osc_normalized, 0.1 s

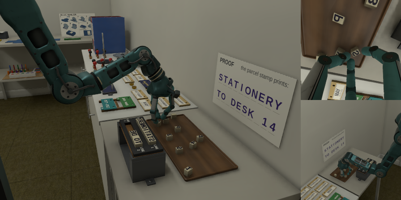R 501 80 771, 0 -1 -100, -97 23 0, 21, tips 0 -10 152, 31 18 153, -9 5 152. Base. Camera 236 -663 1173, 27 88 -39, 96 -29 0

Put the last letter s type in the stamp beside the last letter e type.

[0.004, -0.001, -0.025, 0.014, -0.004, 0.015, 0.72, 0.000, 0.000, 0.000, 0.000, 0.000, 0.000, 0.000, 0.000, 0.000, 0.000, 0.000, 0.000]
